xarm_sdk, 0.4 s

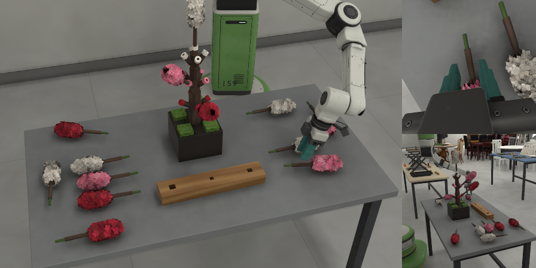R 719 186 785, 1 -31 -95, -100 -6 0, 32. Base. Camera 2104 -192 2005, -77 2 -63, 1 100 1
arm.set_servo_cartesian([719.2, 185.7, 785.4, 179.8, -18.1, -86.6])
arm.set_gripper_position(286)
base.move(0.0, 0.0, 0.0)

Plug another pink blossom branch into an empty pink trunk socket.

arm.set_servo_cartesian([719.5, 184.7, 770.3, 179.9, -18.1, -86.5])
base.move(0.0, -0.1, 0.0)
